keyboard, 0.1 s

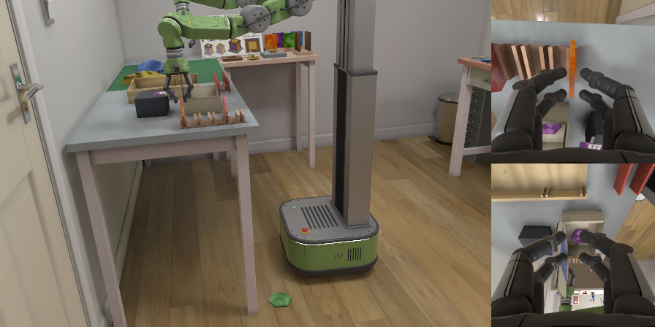R -283 216 2018, 6 91 -40, 99 0 15, 18, tips 18 -17 147, 18 17 147, -18 17 147, -18 -17 147. L -262 357 1556, 1 100 0, -99 1 -16, 18, tips 18 17 146, 18 -17 147, -18 -17 147, -18 18 146. Base. Camera 1357, -2 38 93, 100 6 0

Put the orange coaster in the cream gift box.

R> x1 L> f2 x8 thumb 0 -3 0 index 0 3 0 middle 0 3 0 ring 0 -2 0
